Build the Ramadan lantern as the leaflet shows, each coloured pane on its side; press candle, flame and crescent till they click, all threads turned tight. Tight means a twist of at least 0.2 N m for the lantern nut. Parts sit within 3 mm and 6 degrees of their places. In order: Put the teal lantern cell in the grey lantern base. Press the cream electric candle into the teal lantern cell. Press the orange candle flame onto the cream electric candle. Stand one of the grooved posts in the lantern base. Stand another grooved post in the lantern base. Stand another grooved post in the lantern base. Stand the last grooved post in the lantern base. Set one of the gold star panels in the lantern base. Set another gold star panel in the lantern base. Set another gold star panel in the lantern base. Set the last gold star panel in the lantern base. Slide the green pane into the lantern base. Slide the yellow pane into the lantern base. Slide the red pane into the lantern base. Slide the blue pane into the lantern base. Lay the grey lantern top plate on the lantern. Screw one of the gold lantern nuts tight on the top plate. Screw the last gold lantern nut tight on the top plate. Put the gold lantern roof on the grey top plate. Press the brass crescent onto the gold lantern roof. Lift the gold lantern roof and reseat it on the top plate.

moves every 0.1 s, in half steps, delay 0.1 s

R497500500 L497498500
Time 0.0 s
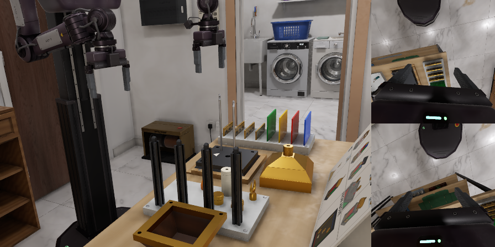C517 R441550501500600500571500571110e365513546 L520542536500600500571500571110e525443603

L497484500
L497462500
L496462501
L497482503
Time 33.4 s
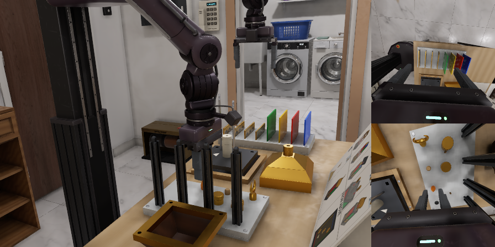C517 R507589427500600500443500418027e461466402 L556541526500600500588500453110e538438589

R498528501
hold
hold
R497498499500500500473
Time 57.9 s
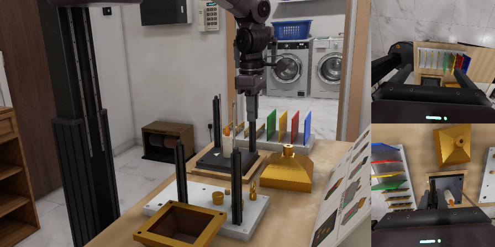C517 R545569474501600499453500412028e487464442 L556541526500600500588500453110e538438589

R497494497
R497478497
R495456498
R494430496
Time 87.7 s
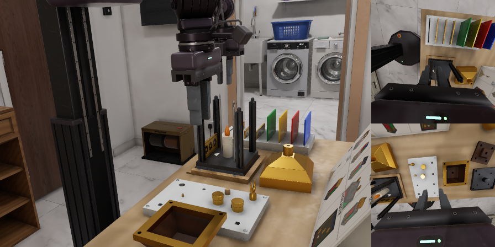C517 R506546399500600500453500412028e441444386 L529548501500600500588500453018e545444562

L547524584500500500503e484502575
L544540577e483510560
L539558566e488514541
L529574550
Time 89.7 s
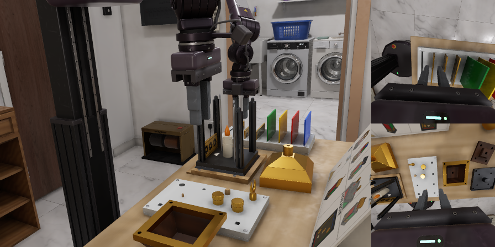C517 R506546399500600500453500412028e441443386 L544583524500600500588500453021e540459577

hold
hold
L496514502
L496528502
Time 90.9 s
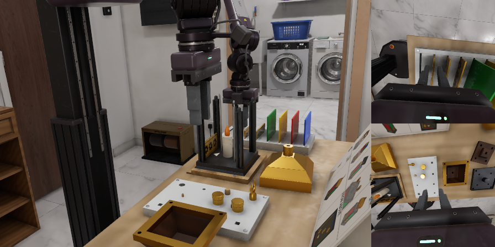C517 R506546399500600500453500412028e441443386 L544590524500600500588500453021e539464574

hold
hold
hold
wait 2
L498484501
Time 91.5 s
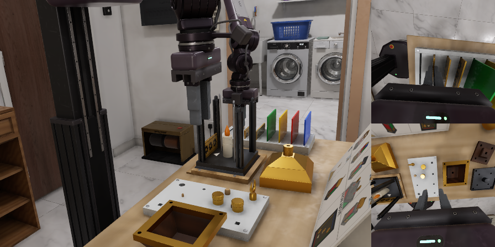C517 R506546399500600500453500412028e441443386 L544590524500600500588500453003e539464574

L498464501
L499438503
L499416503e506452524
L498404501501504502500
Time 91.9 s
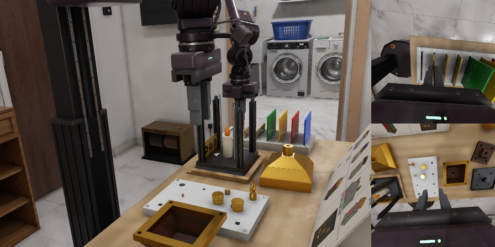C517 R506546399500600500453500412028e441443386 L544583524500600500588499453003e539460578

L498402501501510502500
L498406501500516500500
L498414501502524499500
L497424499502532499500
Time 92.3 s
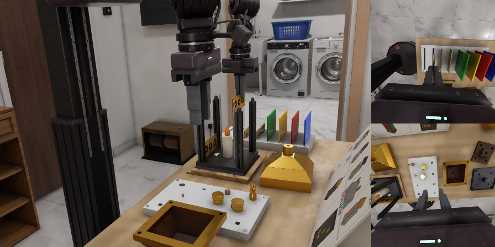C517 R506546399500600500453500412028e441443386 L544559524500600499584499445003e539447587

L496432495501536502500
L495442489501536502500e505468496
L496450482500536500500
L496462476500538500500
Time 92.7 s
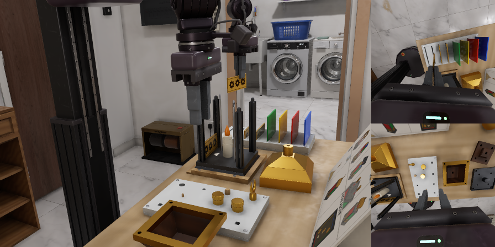C517 R506546399500600500453500412028e441443386 L543546523500600500568500427003e538441588

L493470470500538500500
L492476464500536500500
L491482460500536500500
L491486456500536500500
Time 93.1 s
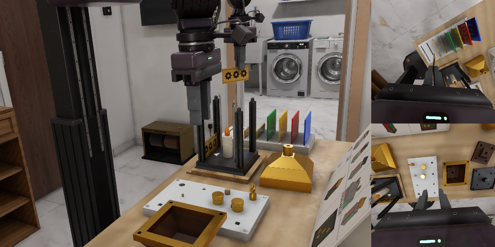C517 R506546399500600500453500412028e441443386 L542539515500600500542500409003e541437581

L489490452500536500500
L488492450500538500500e514492443
L490496450498538501500e511488442
L490498450497536499500e508492446
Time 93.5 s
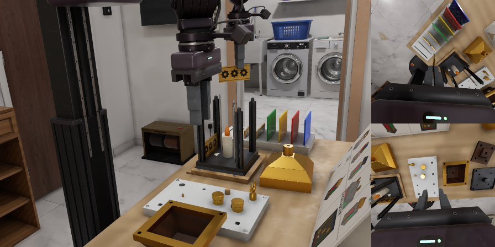C517 R506546399500600500453500412028e441443386 L541537506500600501518501402003e543436572

L489498448499536498500
L489498448500536500500
L489496448500536500500
L489498448500538500500
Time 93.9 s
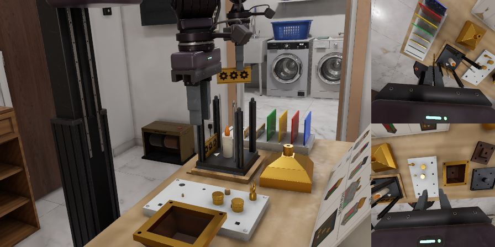C517 R506546399500600500453500412028e440444386 L539537494500600500489500401003e545435560

L490500450500536500500
L490508454498532501500
L491516460497528499500
L493520475499520498500
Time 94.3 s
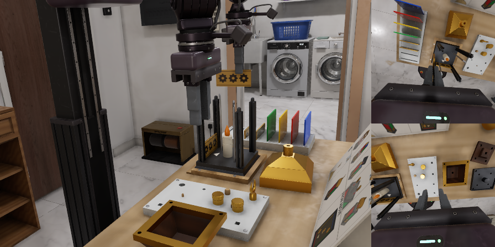C517 R506546399500600500453500412028e440444386 L537538482500600500463500407003e545435548

L496520486500512500500
L498512496
L499502503500502500500
hold
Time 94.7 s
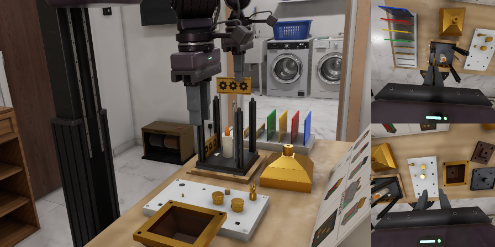C517 R506546399500600500453500412028e440444386 L536542478500600500453500412003e544437543

L499498503
hold
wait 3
L498500505
L499500507
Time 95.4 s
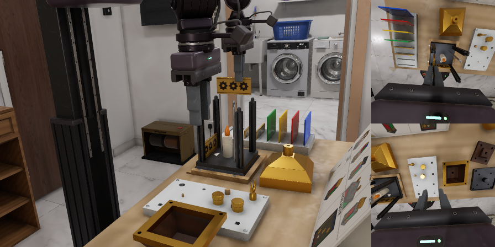C517 R506546399500600500453500412028e440444386 L536542478500600500453500412003e544437542

hold
hold
hold
L499502503
L501506502
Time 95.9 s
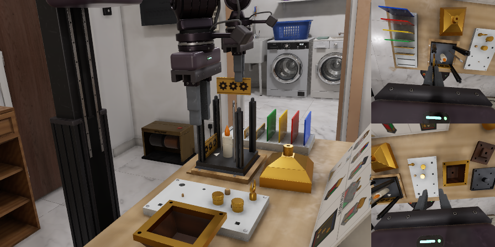C517 R506546399500600500453500412028e440444386 L536542478500600500453500412003e544437543

L499512503
L499520503
L498524505
L499520503
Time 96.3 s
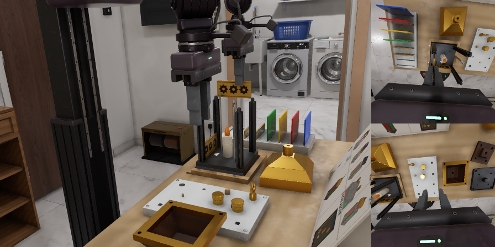C517 R506546399500600500453500412028e440444386 L536545478500600500453500412003e544439542

L499512503
hold
hold
hold
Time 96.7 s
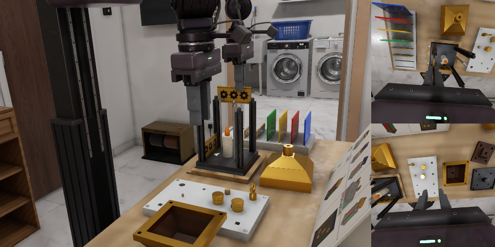C517 R506546399500600500453500412028e440444386 L536549478500600500453500412003e544441542

L499514503
L499532503
L499552503
L499568503e492536477
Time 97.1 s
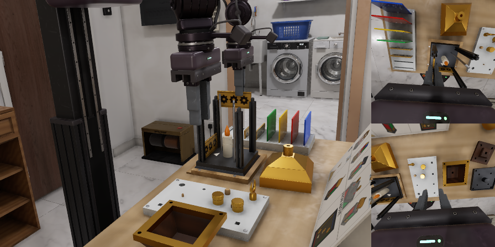C517 R506546399500600500453500412028e440444386 L536554478500600500453500412003e543443541

L499574503
L499574503
L497574503
L499570503
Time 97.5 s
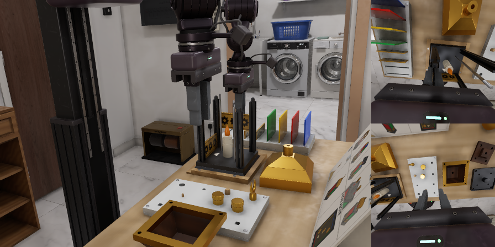C517 R506546399500600500453500412028e440444386 L536570478500600501453501412003e541452536

L499558503
L499546503e484546494
L499530503e487536501
L500516504500500500515
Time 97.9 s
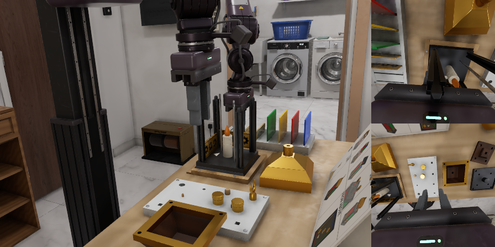C517 R506546399500600500453500412028e440443386 L536583478500600500453500412003e538462534

L499506503
hold
hold
hold
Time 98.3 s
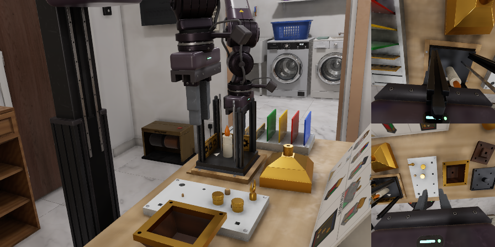C517 R506546399500600500453500412028e441443386 L536584478500600501453500412015e537464533

hold
hold
hold
L497478503
L499454503
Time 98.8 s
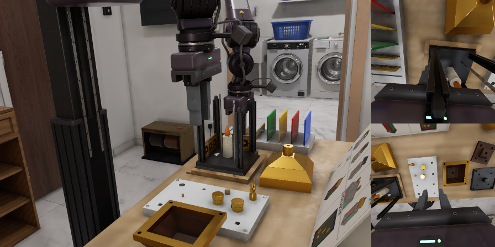C517 R506546399500600500453500412028e440443386 L536584478500600501453500412018e537464534

L501428502
L499410503
L499400503
L498398505500498500500
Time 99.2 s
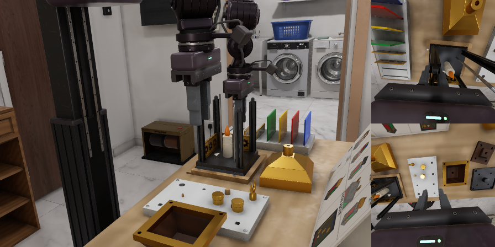C517 R506546399500600500453500412028e440443386 L536567478500600500453500412018e542453539

L500406511500494500500e513446523
L503422516500488500500e509454524
L507444525501478502500
L511468534501470502500
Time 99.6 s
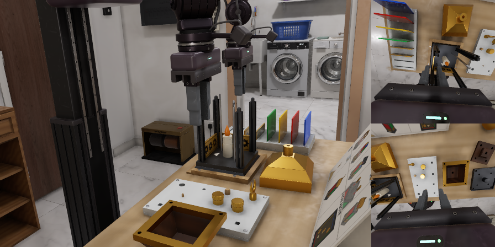C517 R506546399500600500453500412028e440444386 L537550480501600500457500410018e544444544

L511488539500466500500
L512498541500466500500
L512504541500466500500
L512506541500464500500
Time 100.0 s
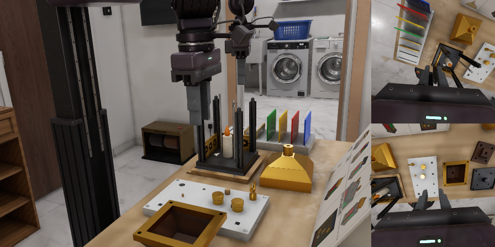C517 R506546399500600500453500412028e441443386 L539546487500600500480500402018e545443553

L511504539500464500500
L513504538500464500500
L514506540500464500500
L512506541500466500500
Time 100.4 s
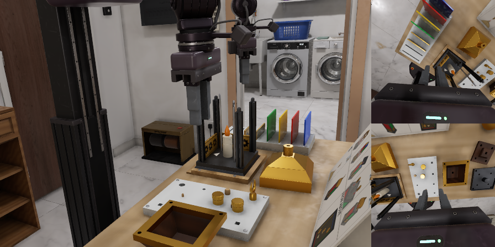C517 R506546399500600500453500412028e441443386 L543547495500600500508500400018e545445562

L511508539500466500500
L510510537500464500500e496500526
L509514535500464500500e496504524
L511518534500464500503
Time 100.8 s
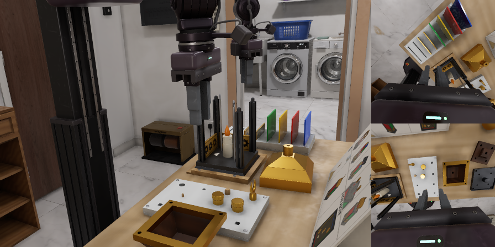C517 R506546399500600500453500412028e441444386 L545549504500600500535500406018e544446570

L511522534500464500500
L509528533500464500500
L509536529499466498500
L508544527501466497503
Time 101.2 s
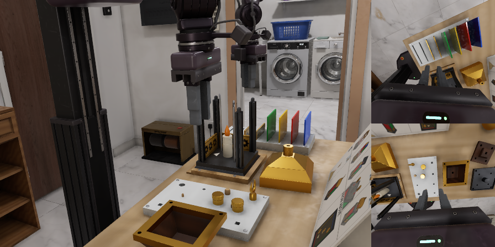C517 R506546399500600500453500412028e441443386 L548554511500600500559500420018e542449576

L505556522500464500500
L503568516500466500500
L501578513500470500500
L499580507500472500500e497540473
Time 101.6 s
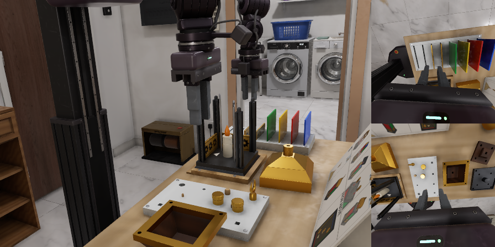C517 R506546399500600500453500412028e441443386 L550567516500600500579500438021e541455577

L500564504499478498500
L500542500499486498500
L498522501
hold
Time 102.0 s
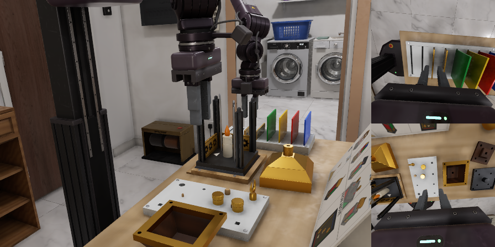C517 R506546399500600500453500412028e441443386 L550581516500600500588500452021e540463573

L498500501500500500500
L498498501
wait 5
L497498499
hold
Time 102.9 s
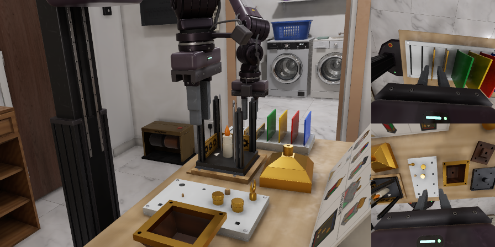C517 R506546399500600500453500412028e441443386 L550582516500600500588500453021e539464572

hold
hold
L499514503
L499530503
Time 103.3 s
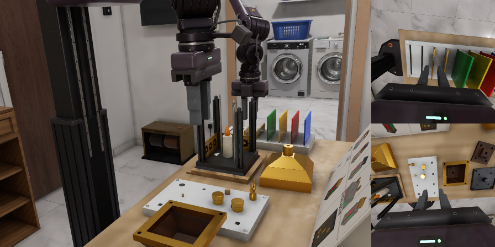C517 R506546399500600500453500412028e441443386 L550583516500600500588500453021e540464572

L496536502
L496532502
L498518501
hold
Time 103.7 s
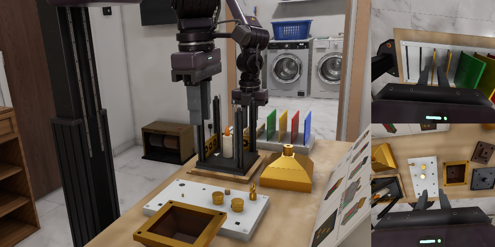C517 R506546399500600500453500412028e441443386 L550590516500600500588500453021e539468569

hold
L498498501500500500479
hold
hold
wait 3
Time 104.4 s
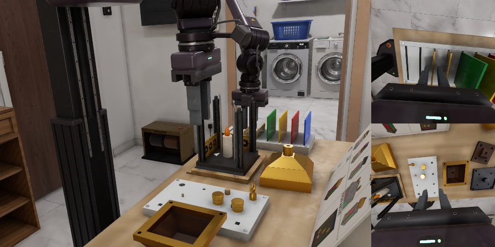C517 R506546399500600500453500412028e441443386 L550590516500600500588500453014e538468569

hold
hold
hold
hold
L499484503
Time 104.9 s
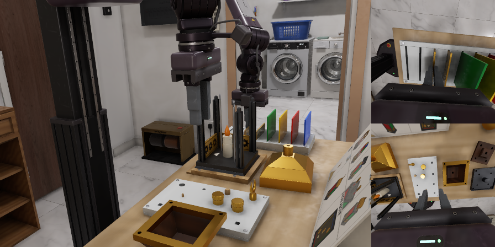C517 R506546399500600500453500412028e441443386 L550590516500600500588500453003e538468569

L499464503
L498438501
L498416501e511454524
L498402501500504500500e510448526
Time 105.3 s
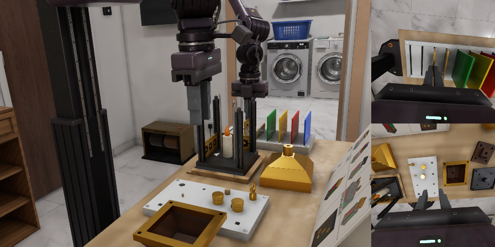C517 R506546399500600500453500412028e441443386 L550580516500600500588500453003e539464572

L496400502500508500500e505452526
L498406501500516500500e503458521
L498416501500524500500e503458516
L497424499500530500500
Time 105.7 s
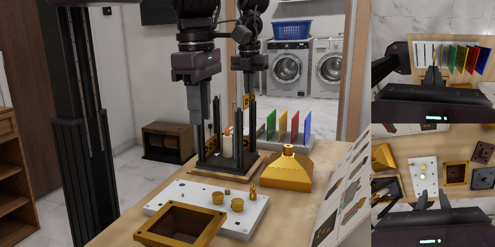C517 R506546399500600500453500412028e441444386 L550557516501600500582499442003e540451581

L497432497501536502500
L492440488501538502500
L487448482500536500500
L482458471500536500500
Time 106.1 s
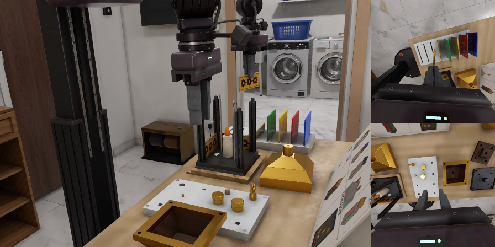C517 R506546399500600500453500412028e441444386 L549544514500600500563500422003e541445581

L478466462502538499500
L474476452502538499500
L471482445500536500500
L466488441500536500500e513490437
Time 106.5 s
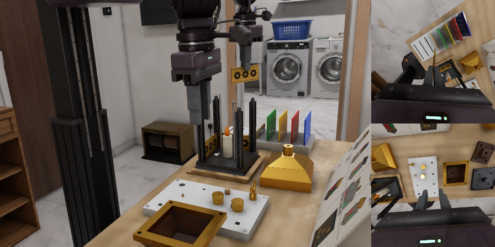C517 R506546399500600500453500412028e441444386 L544538505500600500541500409003e543443575

L467492436498536501500
L465496432498536501500
L462498431500538500500
L462500431499538498500
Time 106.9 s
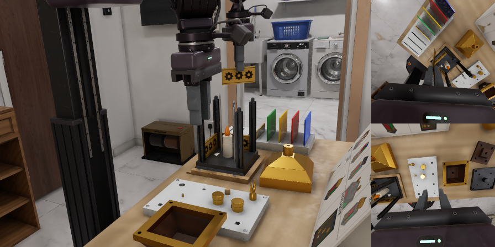C517 R506546399500600500453500412028e440444386 L537537490500600500514500401003e545441561

L462498431499536498500
L462498431500536500500
L462498431498536501500
L462498431498538501500e482496422
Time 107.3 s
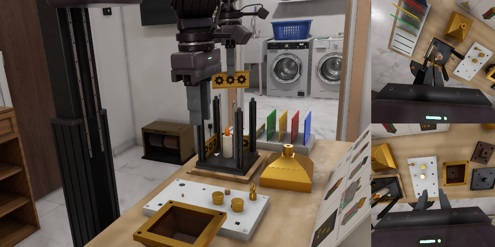C517 R506546399500600500453500412028e440444386 L529537475500600500485500401003e544442544

L465500432500536500500e477480416
L468508440500532500500e473476422
L472516449497528499500
L481518467497520499500
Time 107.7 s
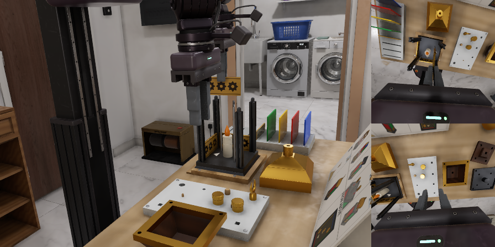C517 R506546399500600500453500412028e441443386 L522539460500600500460500408003e539439527

L489520485500512500500
L496512495
hold
L499498503
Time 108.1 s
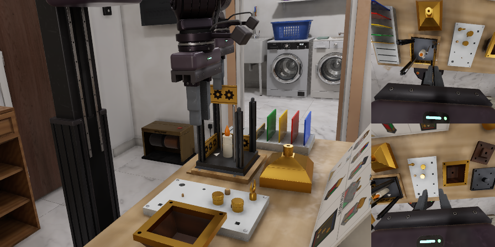C517 R506546399500600500453500412028e441443386 L520542456500600500453500412003e536441520

hold
hold
L499510503
L500524504
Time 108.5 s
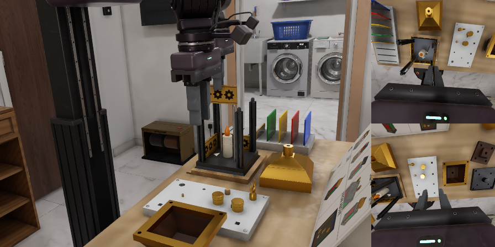C517 R506546399500600500453500412028e441443386 L520542455500600500453500412003e536441520

L498528505
L500524504
L499514503
hold
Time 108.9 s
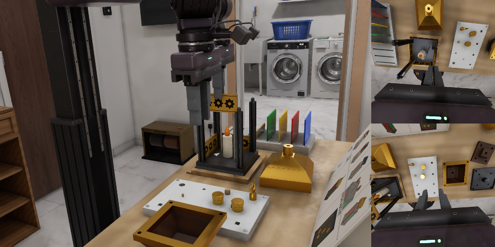C517 R506546399500600500453500412028e441443386 L520548456500600500453500412003e535444520

hold
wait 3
L500498504
hold
L500498504
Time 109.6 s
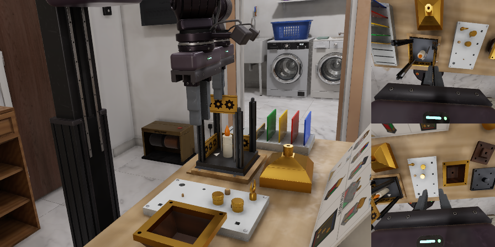C517 R506546399500600500453500412028e441443386 L520549456500600500453500412003e535444519

hold
hold
L499514503
L499532503
L499552503
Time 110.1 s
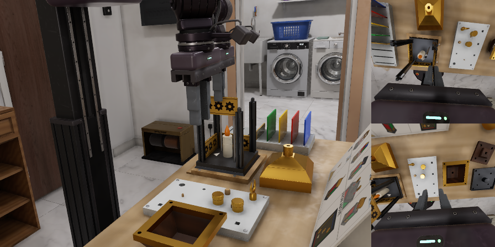C517 R506546399500600500453500412028e441443386 L520551456500600500453500412003e535445519

L500568504
L499574503
L497574503
L500572504
